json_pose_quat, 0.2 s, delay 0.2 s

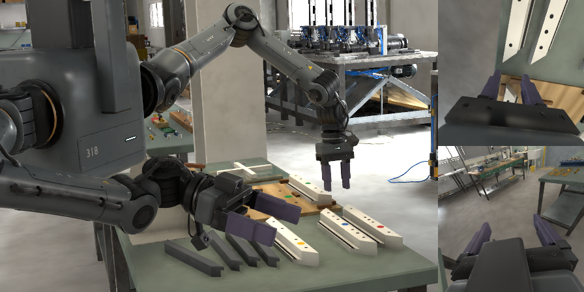R 536 -202 257, 97 0 -26, 0 -100 0, 94. L 370 631 85, 6 -6 -100, -75 -67 0, 44. Base. Camera 896 -1079 575, -45 87 -20, 89 45 -6
{"right": {"position": [0.536, -0.202, 0.257], "rotation": [0.001, 0.793, -0.001, 0.609], "gripper": 0.094}, "left": {"position": [0.370, 0.631, 0.085], "rotation": [0.016, 0.912, -0.408, 0.041], "gripper": 0.044}, "base": [0.000, 0.000, 0.000]}

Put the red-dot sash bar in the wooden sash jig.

{"right": {"position": [0.536, -0.201, 0.257]}, "left": {"position": [0.438, 0.561, 0.081], "rotation": [0.028, 0.909, -0.411, 0.065]}}
